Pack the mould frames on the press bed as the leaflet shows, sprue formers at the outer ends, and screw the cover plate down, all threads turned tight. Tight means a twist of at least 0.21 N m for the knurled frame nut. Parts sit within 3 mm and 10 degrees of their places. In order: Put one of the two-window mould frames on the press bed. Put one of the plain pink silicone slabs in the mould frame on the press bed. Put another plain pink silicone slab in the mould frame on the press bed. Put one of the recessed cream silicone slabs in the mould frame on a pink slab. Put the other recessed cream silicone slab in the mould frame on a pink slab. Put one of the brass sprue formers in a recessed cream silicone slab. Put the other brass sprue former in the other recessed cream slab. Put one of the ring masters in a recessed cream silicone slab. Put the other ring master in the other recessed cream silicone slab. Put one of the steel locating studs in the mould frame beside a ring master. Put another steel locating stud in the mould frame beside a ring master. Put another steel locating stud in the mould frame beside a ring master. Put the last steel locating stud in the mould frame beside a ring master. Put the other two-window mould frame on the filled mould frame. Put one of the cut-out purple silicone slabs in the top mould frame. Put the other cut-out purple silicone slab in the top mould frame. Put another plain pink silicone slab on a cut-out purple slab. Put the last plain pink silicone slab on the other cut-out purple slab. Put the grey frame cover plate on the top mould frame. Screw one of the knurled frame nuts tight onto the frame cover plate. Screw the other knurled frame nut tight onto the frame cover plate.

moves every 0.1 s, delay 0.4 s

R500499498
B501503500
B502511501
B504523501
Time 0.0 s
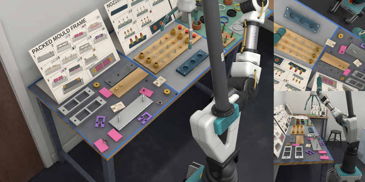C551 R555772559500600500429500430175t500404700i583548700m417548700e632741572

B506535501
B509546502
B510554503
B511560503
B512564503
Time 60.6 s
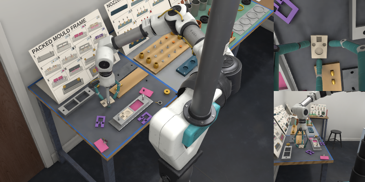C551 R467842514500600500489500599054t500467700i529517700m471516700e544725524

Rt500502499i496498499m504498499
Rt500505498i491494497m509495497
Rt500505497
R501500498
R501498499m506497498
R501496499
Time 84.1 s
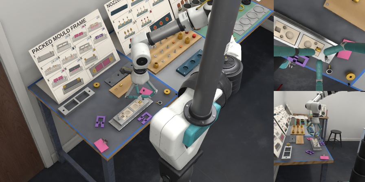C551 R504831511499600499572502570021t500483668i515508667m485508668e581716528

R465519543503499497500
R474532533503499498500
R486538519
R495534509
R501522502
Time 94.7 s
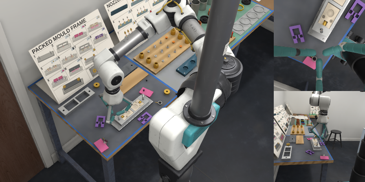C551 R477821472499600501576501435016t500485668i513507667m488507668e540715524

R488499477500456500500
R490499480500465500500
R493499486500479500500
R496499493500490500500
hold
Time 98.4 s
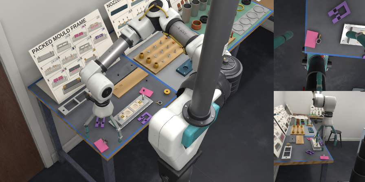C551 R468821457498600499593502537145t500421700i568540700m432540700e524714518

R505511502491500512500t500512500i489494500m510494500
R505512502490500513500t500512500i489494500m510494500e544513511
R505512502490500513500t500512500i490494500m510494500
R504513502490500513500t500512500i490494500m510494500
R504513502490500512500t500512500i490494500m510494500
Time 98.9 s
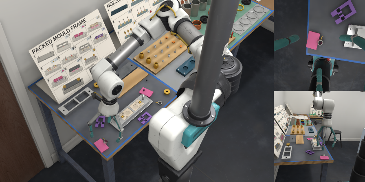C551 R469825457486598489592517536109t500439700i553530699m446531700e536718523

R504512502491500512500t500512500i490494500m511494500
R504511502491500511500t500512500i490494500m511494500
R504511501492500510500t500512500i489494500m511494500
R504510501493501509500t500512500i489494500m511494500
R503508500494501508500t500506500i490494500m511494500
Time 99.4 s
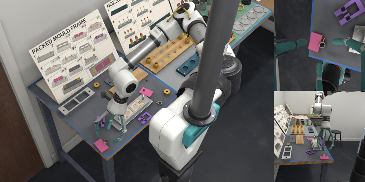C551 R469830458468591475586539532070t500459700i536520699m463521700e554724526

R502507500495501507500t500505500i496497500m505497500
R501505500496500506500t500501500i499500500
R501505500t500506498i495497498m505497498
R501503499499500503500t500502500i498499500m502499500
Rt500504499i495497498m506497498
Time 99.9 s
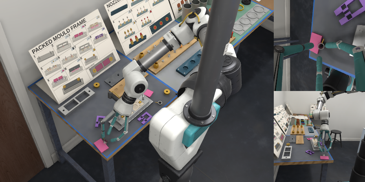C551 R470834459456583465580554526031t500478700i519511700m480512700e566730526

Rt500507498i491495497m510494497
Rt500499501i501501501m499501501
Rm495503502
hold
Rt500499500
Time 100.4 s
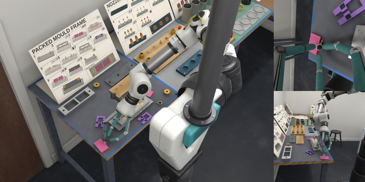C551 R470836459451578462576560524021t500483699i515508699m485509699e570733525

R500499497
hold
R500499496
hold
hold
hold
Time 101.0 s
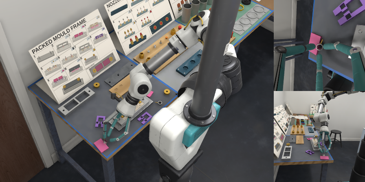C551 R470836459451578462576560524023t500482700i515509700m485509699e571733525

R498502497501499500500
R497505496502498500500e492500500
R495508495
R494508494
R495507494
R497505495
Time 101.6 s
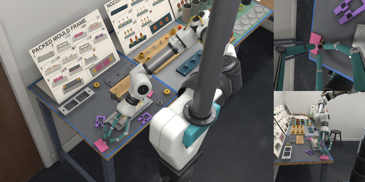C551 R470837458451578462576560525023t500482700i515509700m485509699e570733525

hold
hold
hold
Ri501501500
hold
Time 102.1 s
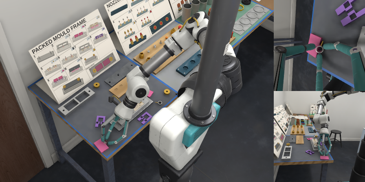C551 R468840457451579462576560526023t500482700i515509700m485509699e566734525

R500500498
Ri502501501
Ri502502501
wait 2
Rt500505500i497499501m504497500
hold
Rt500505500i496498500m504497500
Rt500502499i498499499m503499499
Rt500506497i493496497m508496497
hold
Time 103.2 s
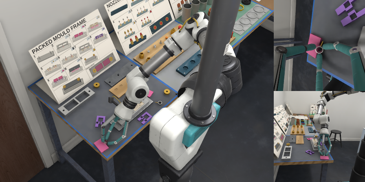C551 R468841457451579462576560527018t500485700i514507699m486508700e565735524

Rt500506498
R500497498
R500495498
R500492498
R501484499
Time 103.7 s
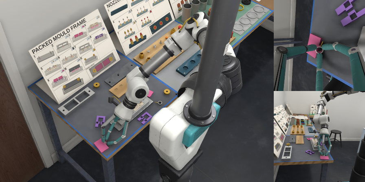C551 R468841457451579462576560527015t500486699i512507699m487508700e565735524

R502472501501502499500
R507462506502509495500e518482505
R514459514504520489500e525485504
R520463524505530485500
R526473536506536482500t500505499i493497498m507495497
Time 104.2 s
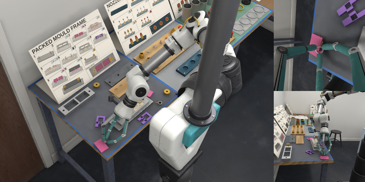C551 R468837457451579462576560526015t500486699i513507699m487508700e566734525

R530483545504539480500
R533491549501540478500e515486501
R534496551498541478500e514486501
R534498552496541478500
R533502552493540479500
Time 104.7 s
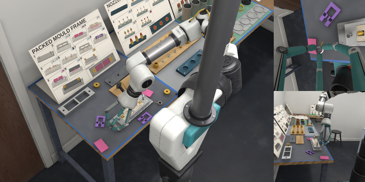C551 R476823468457589483590544499015t500486699i512507699m487507699e575728526

R533509550491539480500
R529517545490535483500
R521524531493524489500
R512525517497513494500
R505518506
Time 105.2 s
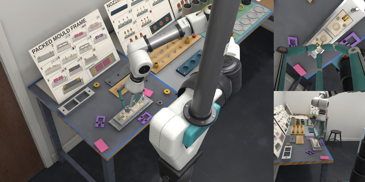C551 R492823492482598497582513444015t500486699i512507699m487507699e582723527

hold
hold
hold
hold
hold
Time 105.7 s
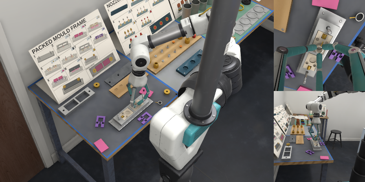C551 R500833503494599492563498423015t500486699i512507699m487507699e585725526

hold
R499498499
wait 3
R500500499499500500500
R500502499i493495498
R500503499499500499500
R500504499
hold
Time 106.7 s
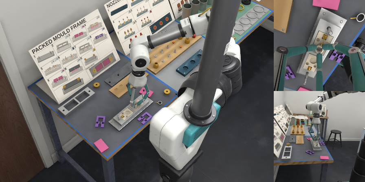C551 R500833503493600493564499423015t500486699i512507699m487507699e584725526

R500502499
hold
R500500498502500499500
R500500498504500496500
R499501497505500495500e484499502
